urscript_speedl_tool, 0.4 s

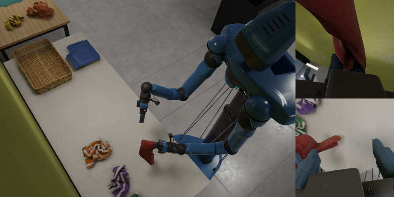R 75 1460 824, -8 89 -45, 2 45 89, 94. L 116 1471 633, -99 -12 7, 3 -70 -72, 9. Base. Camera 2554, 7 83 55, 100 -8 0

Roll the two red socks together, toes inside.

speedl(in_tool([0.000, 0.000, 0.000, 0.00, 0.00, 0.00]), a=5) # right
rq_move(0) # right
speedl(in_tool([0.004, -0.005, 0.000, 0.09, -0.02, 0.61]), a=5) # left
rq_move(255) # left
set_base([0.000, 0.000, 0.000])
